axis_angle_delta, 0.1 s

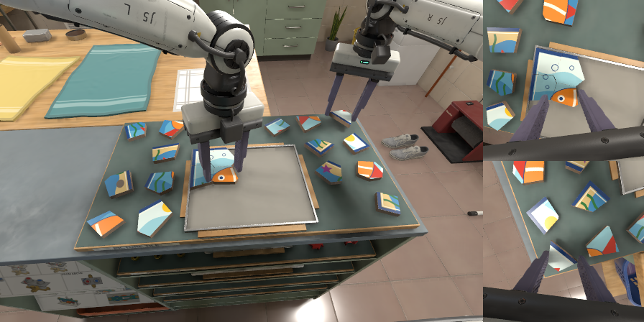R 610 -319 53, 0 0 -100, 44 90 0, 58. L 442 9 54, -2 7 -100, 33 -94 -7, 60. Base. Head -5 50. Camera 147 -7 436, 64 -5 -77, -8 -100 0

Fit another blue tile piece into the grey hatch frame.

right position: -0.9 2.4 1.5; rotation: -0.04 0.05 -1.00 11.0; gripper: 5.6
left position: 0.0 1.3 1.4; rotation: -0.20 0.02 -0.98 2.6; gripper: 7.0
base: 0.0 0.0 0.0
head: -0.1 -0.1
